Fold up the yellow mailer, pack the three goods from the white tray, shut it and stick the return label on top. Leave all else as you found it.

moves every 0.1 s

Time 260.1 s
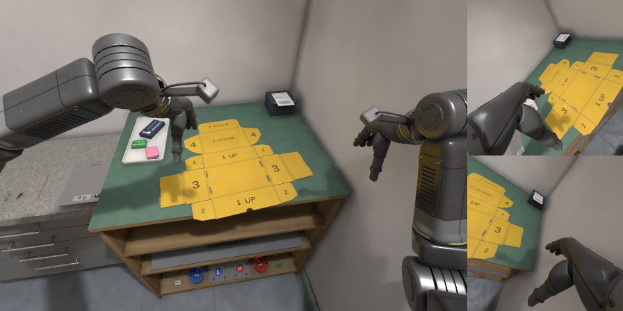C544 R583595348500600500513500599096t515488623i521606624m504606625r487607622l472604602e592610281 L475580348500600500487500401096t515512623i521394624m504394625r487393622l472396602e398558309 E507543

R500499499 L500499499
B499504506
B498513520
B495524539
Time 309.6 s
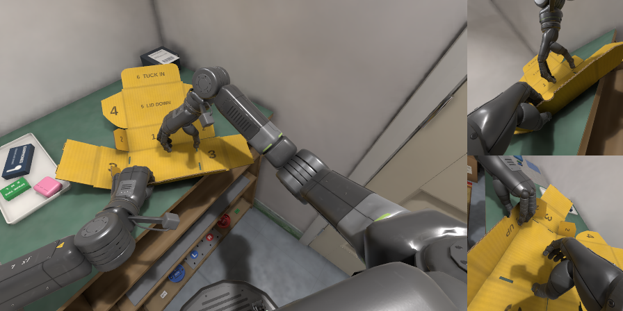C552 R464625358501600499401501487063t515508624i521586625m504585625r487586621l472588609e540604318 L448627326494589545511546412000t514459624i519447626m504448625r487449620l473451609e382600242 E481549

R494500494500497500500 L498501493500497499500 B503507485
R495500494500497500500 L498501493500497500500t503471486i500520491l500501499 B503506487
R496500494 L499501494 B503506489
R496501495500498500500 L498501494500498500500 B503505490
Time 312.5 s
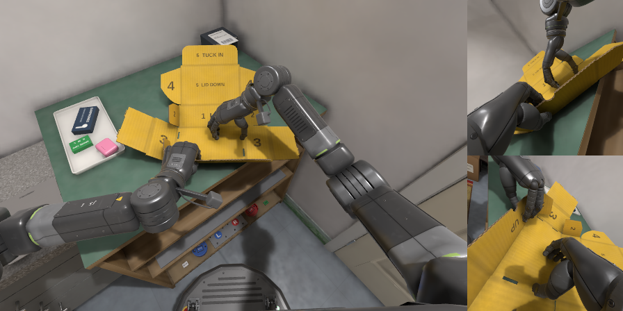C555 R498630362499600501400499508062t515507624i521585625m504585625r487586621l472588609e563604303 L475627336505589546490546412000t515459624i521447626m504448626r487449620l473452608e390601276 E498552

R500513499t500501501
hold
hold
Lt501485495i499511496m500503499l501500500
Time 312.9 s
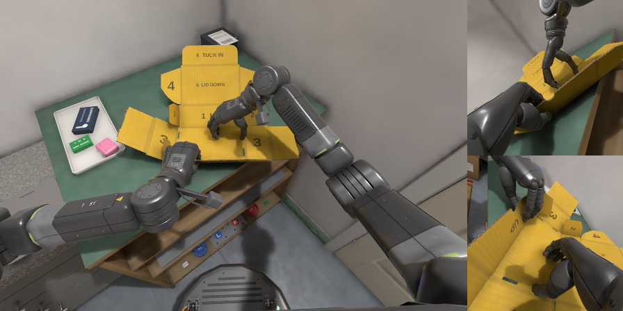C555 R497630362500600501400499508062t515507624i521584625m504585625r487586621l472588609e563604303 L475627336505589546490546412000t515459624i521447626m504448626r487449620l473452608e390601276 E498552

Lt500501500i500501500m500501500r500501500l500499500
Rt499502501i500502501 Li500499500m500499500r500499500
Lt500501500i500498500m500498500r500498500l499498500
Ri500503500 Lt500501499i500498499m500497499r500497500l499497500
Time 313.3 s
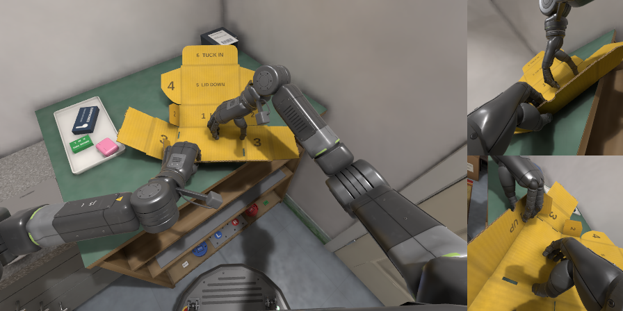C555 R497630362499600501400499508062t515507625i521584626m504585625r487586621l472588609e563604304 L475626336505589546490546412002t515462625i521444626m504446626r487448621l473450608e390601276 E498552

Rt499503500 Lt500502500i500497500m500497500r500496500l500497500
Lt500509500i500492500m500491500r500491500l499491500
R501514499499500500500i500503500 Lt500513500i500487500m500487500r500485501l499486501
Ri500503500 Lt500517500i500484499m500484499r500482501l499481501
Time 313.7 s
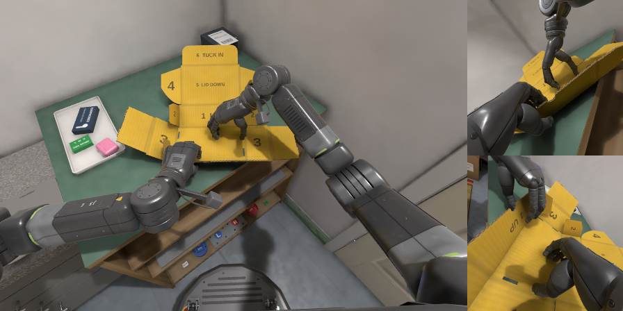C555 R498630362500600501400500508062t515508625i521585625m504585625r487586621l472588609e563604304 L475626336505589546490546412017t515470624i521437626m504437626r487439621l472441609e390601276 E498552

Lt500518500i500483499m500483500r500481501l500482501
Lt500518500i500483500m500484500r500487501l500479500
Rm500500501 Lt500511500m500488500r500488500l501487500
Lt500506500i500494500l501493500
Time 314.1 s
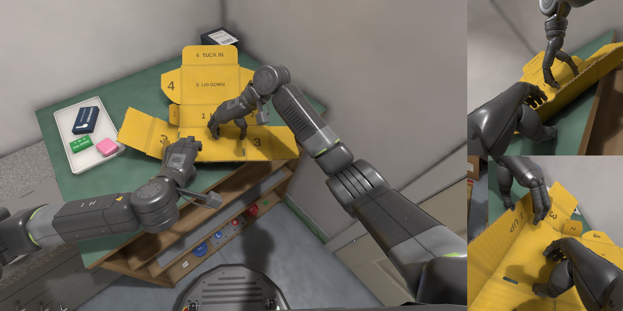C555 R498630362500600501400500508062t515508625i521585625m504585625r487586621l472588609e563604304 L475626336505589546490546412059t515490624i521415626m504416625r487417622l472416610e390601277 E498552

Rt500503500i500503501 Ll501496500
Lt500503500
Ll500498499
Ll499499499
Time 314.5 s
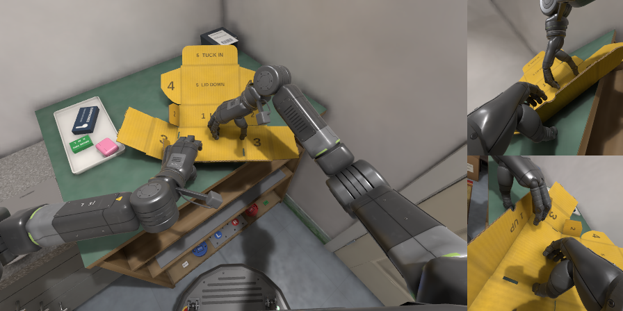C555 R498630362499600501400499508062t515508624i521585626m504585625r487586621l472588609e563604304 L475626336505589546490546412061t515490624i521415625m504415625r487414622l473413610e390601277 E498552

Rt500503500i501503500 Lt501503500l499500500
Ri501503499 L498501501497502500500t501504500l499500500
L498499502492507502500
L497498503488511503500l500499499
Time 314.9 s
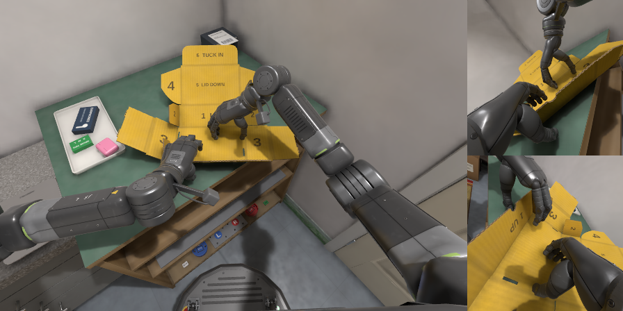C555 R498630362499600501400499508064t515507624i522588625m504585625r487586621l472588609e563604304 L475626336506592539484539409064t515494624i521415625m504415625r487414622l473416611e389598277 E498552

Ri500501500 L497497504487512503500t499500500l500499499
Rm500501501 L497497504487511502500t500498500l500499499
Ri499499500 L498497503486512502500l499495498
Rt500504500 L498497503486512502500
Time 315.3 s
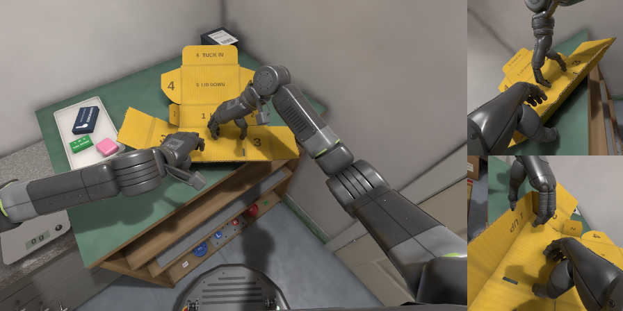C555 R498630362500600501400499508064t515507624i521588625m504585625r487586621l472588609e563604304 L474625336507598520468521408063t515492624i521415625m504415625r487414622l474418611e385590280 E498552

L498497503486512502500
Rt500505500i500498500m500502501 L498497503486511503500
L498497503487511503500
L499498502490509502500
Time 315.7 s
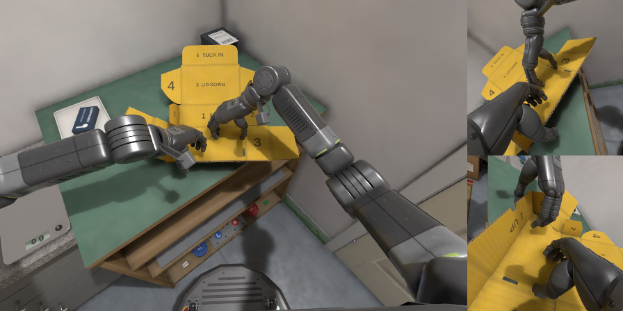C555 R498630362499600501400499508064t515507624i521587625m504585625r487586621l472588609e563604303 L474623336505600501453503412062t515492624i521415625m504415625r487414622l474416611e384582285 E498552

Ri500497500 L499499501494505500500
Rt500505501 Le505496508
hold
Rt500506501i500497501
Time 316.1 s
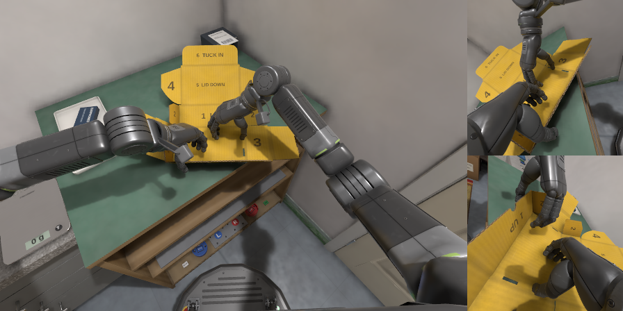C555 R498630362500600501400500508063t515508624i521585625m504585625r487586621l472588609e563604303 L474622336505600497451500413062t515492624i521415625m504415625r487414622l474416611e384580286 E498552

L499503502499500501500
Rm500502502 L499505511496500504500
L499508521491500507500
L500510526487499510500
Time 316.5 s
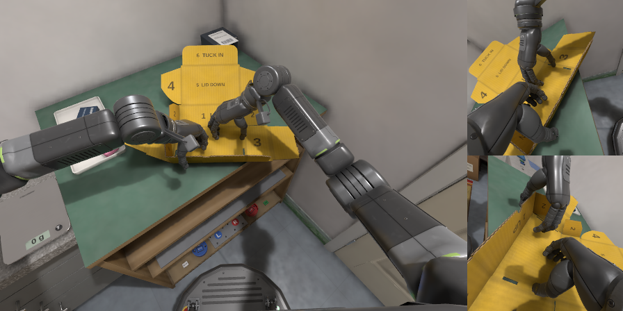C555 R498630362499600501400499508062t515508625i521585626m504585626r487586621l472588609e563604304 L474624341498599489451490413063t516493624i521415625m504415625r487414622l474416611e388579290 E498552

Ri500499500m500503501 L500512525487499512500t499499500
L500513516491499509500
L499514506
R500514499m499503501 L498514501
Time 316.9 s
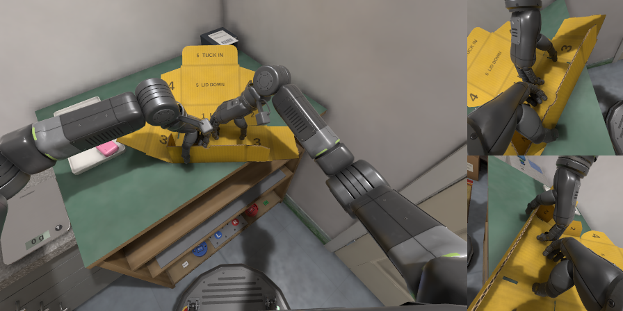C555 R498630362499600501400499508062t515508625i521585626m504586626r487586621l472588609e563604304 L474628346489597479454476415064t515494624i521415625m504415625r487414622l474416611e396579298 E498552

Rt500505500 L497516500t499497500
Ri500499499 L497516500t499496500
Rt500505499 Lt499495500
Rm500503500 Lt499494501i500496501m500498501
Ri500501500
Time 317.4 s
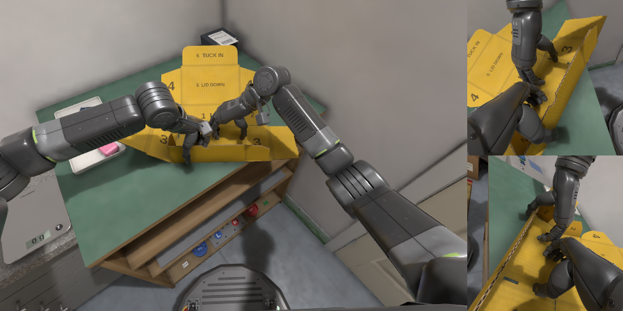C555 R498630362499600502400499508062t514508624i521584625m503586625r487586621l472588609e563604304 L474628347490598481454479414062t515494624i521418625m504416625r487414622l474416611e396579298 E498552

Rt501506500m501503501 Lt499494501i501495501m501497501
R500507500t501507501i500496501m501496501r500495500l500496500 Lt499493501i501494501l500500499
R500496500t501506501 Lm501496500
R502482499t501504500i500496500m501495500l500496500 Lt499492500i501493500
R506466498t501505500i500498500m500499500 Li501492500l498493498
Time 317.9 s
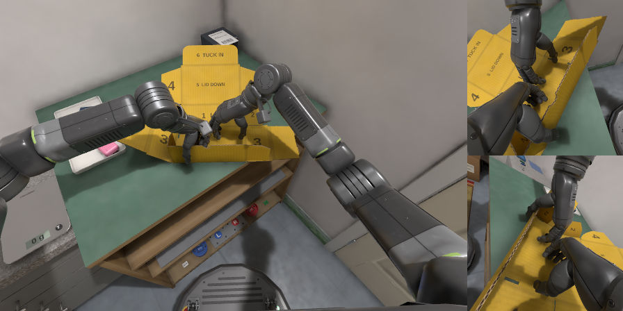C555 R498627361500600500400500508053t515514624i521581626m504582626r487581621l472584610e564603304 L474628346490598482454479414063t515494624i521417626m505414625r487414622l475419611e396579297 E498552

R511460495500502500500t501516498i500492499m500496499 Lt499491501
R514462491499504501500t500499500i501500500m500499500 Lt499493501i501491500m499498501
R516469489499510503500i500502500m500499500
R518481486499518506500 Li501491500l500500499
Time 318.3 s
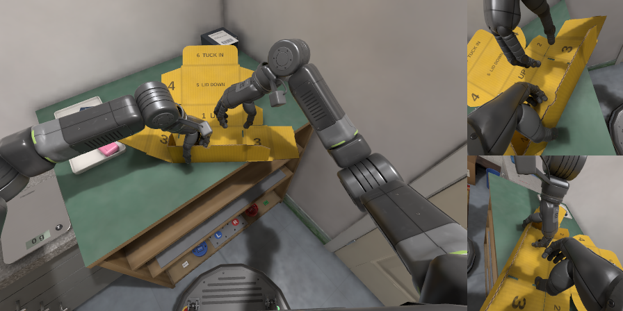C555 R504611358498600501401498515047t515517624i521579625m504580625r487581621l472583610e569601305 L474628347490598482454479414062t515493624i521417625m505414625r487414622l473415610e396579298 E498552

R519491484499525508500 Li501490500
R519497483499529509500
R518499483499530509500 Lt499492501l498494498
R519501482499531509500e522527461 Li501489500
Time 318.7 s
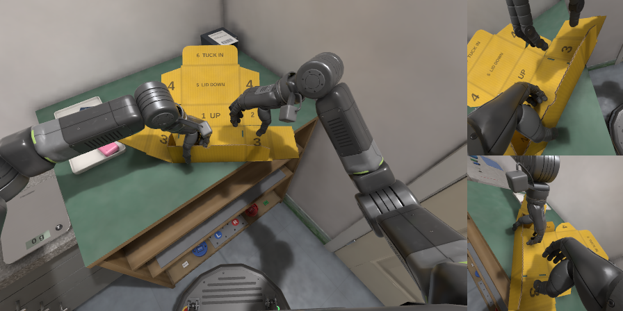C555 R512608350486599503415486550051t515514624i521580625m504580625r487581621l472583610e579610294 L474628347490598482453479414062t515492625i521417626m504414625r487414622l474418611e396579298 E498552

R519500482499531509500e517526459 Lt499492500i501489499m499499501
R519501482499530509500e513524459 Li501489499
R516503485499527508500 Li501488499
R511510489499522507500 Lm499500501l500500499
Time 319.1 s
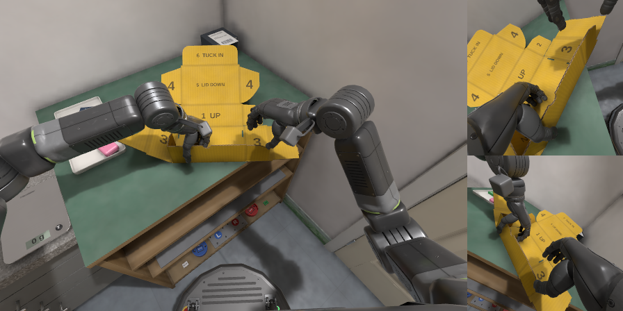C555 R519608343476596511445477581051t515514624i521580625m504580625r487581621l472583610e583620279 L474628347490598482453479414061t515491624i521416625m504414625r487414622l473416611e395579298 E498552

R505517495500514504500 Li502489499
R500525500
R497529504499501500500 Lt499495500i502490500l498493498
R496530505 Ll498493498
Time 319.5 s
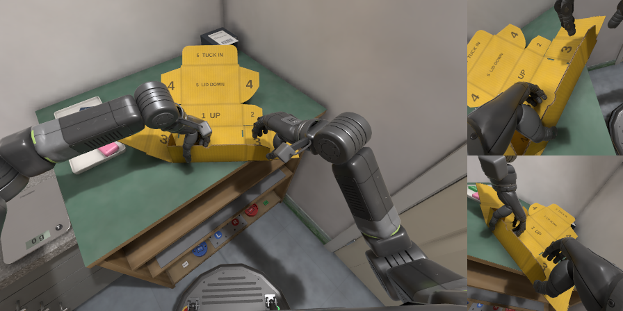C555 R521616341474595514457475587051t515514624i521580625m504580625r487581621l472583610e583625269 L474628347490598482453479414062t515490624i521412625m504414625r487414622l474418611e395579298 E498552

R496525508 Lm499500501
R496517512 Lt499496501i501493500
R497508513 Lt499497501l500500499
R498504511
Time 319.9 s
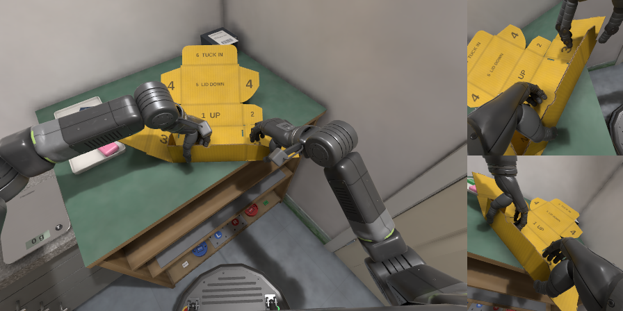C555 R520623345474596514457476587051t515514624i521580625m504580625r487581621l472583610e582626267 L474628347490598482453480414063t515492625i521412625m504414626r487414622l473417611e395579298 E498552

R496502511501494499500 Li501494500
R493501515502484497500 Lt500497500i501496500m500501500r500501500l498493498
R490501520503476495500 Lt500493500i500502501m500502500r500505500l498498498
R486501521504472495500 Lt501489499i500506500m500503499
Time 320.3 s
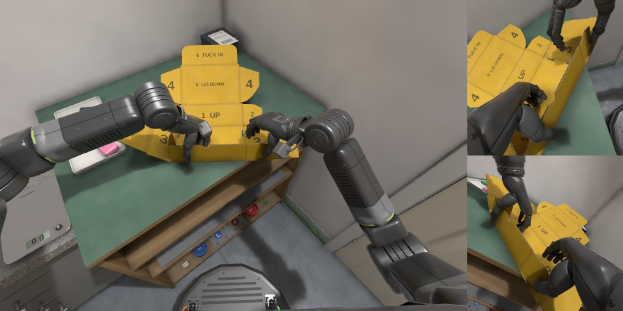C555 R518623350475596511440476576053t515512624i521580625m504580625r487581621l472583610e584622275 L474628347490598482453480414064t515492624i521413625m504415626r487416622l473416611e395579298 E498552

R482501519504473496500 Lt501487499i500507500m500503499
R478501516503476497500 Lt500491500i500505500
R475501514501482499500t499503500 Lt499496500i500503500m501500500
R474502512499491500500 Lt499498501i500502501m500499501
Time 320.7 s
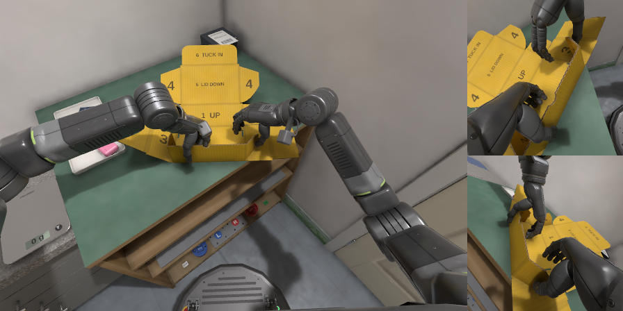C555 R510623356476597507417476551054t515511624i521580625m504580625r487581621l472583610e581615287 L474628347490598482453480414060t516490624i521413625m504417625r487419622l472417609e395579297 E498552

R475502508497497500500 Lt499498501m500498501
R477502504497500500500t500504500 Lt499498501i500501501
R480501501497500501500 Lt500497500
R484501499t502508500 Lt500497500
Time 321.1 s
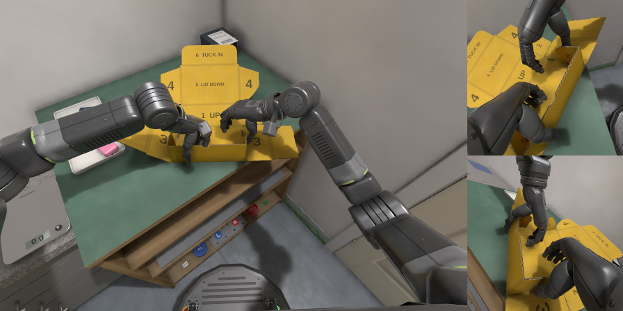C555 R501622357476597503416478549059t512506624i521580625m504580625r487581621l472583610e575614292 L474628347490598482453480414064t515494624i521414625m504416626r487419622l472417609e395579297 E498552

R491502499t504511500 Li500499500
R504502502t503508500 Lt499497501m500499500
R515502502502501499500 Lt499497501
R521502501503501499500e518504487
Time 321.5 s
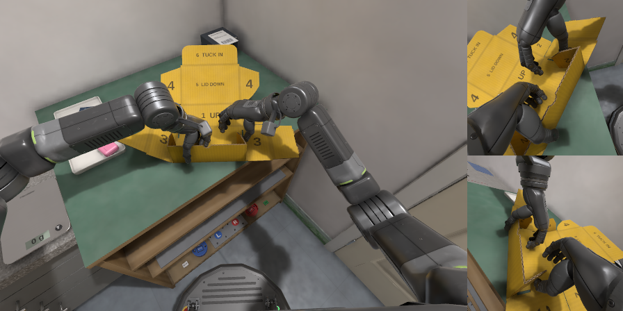C555 R502623357476597503416477549048t515517624i521580625m504580625r487581621l472583610e576614291 L475628347490598482453480414066t516496624i521414625m504416625r487419622l472417609e395579297 E498552

R523502496503502499500t501501500 Lt499496500
R524501492502504500500t500497500 Lt500493500i500501501
R525498491502504500500t499495500 Lt500492500i500502501
R528492495501501500500 Lt499494501i500501501
